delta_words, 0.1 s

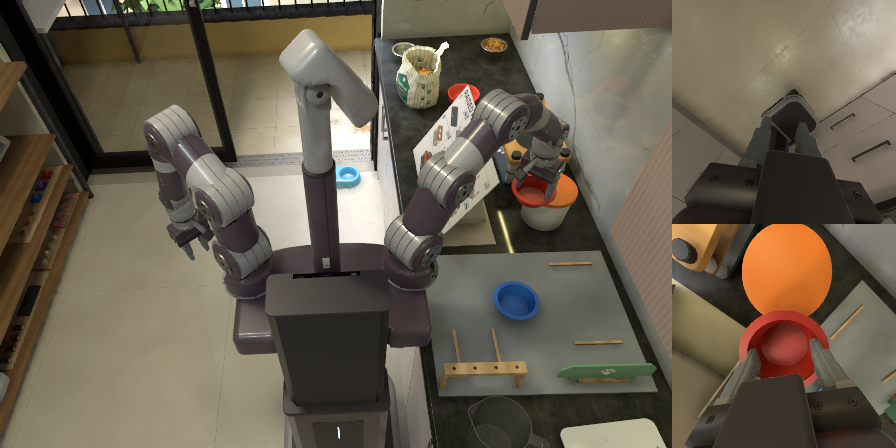R 501 1067 1001, 8 99 9, 76 -1 -65, 71. L -425 1149 880, 0 100 0, 75 0 66, 36. Base. Camera 1260, -3 77 64, 100 4 0

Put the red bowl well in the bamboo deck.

R right 0 open 6 B508500500
